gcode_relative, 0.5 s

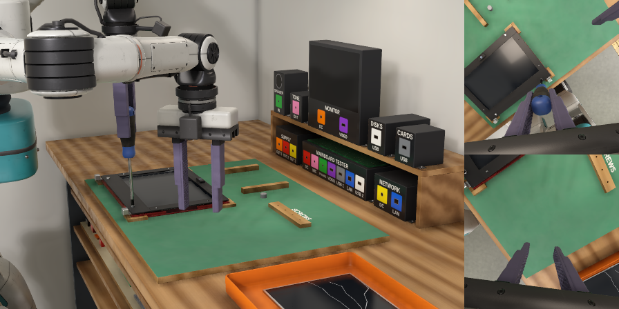R 394 -332 98, 0 0 -100, 82 -57 0, 50. L 307 -103 187, 1 0 -100, -42 -91 0, 31. Base. Camera 112 -1463 489, 28 93 -25, 96 -29 -2

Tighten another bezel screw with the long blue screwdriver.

T2 G91 G1 X2.8 Y1.6 Z-0.1 A0.2 B0.1 C-62.1 S0.4
